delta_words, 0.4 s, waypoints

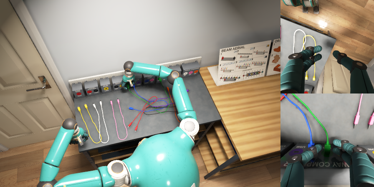R -61 1305 870, -4 100 2, -94 -3 -35, 26, tips 0 -22 145, 12 22 146, -12 21 147. L -335 1237 430, 0 100 1, -85 1 -53, 27, tips 0 23 146, 12 -21 147, -12 -21 147. Base. Camera 1384, 2 85 53, 100 -2 0

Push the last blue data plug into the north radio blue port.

R right 3 up 43 near 46 ccw 13 close 1t500500500i500498500m500501500 L right 0 open 1t500501500i500500500m500500500 B500500500
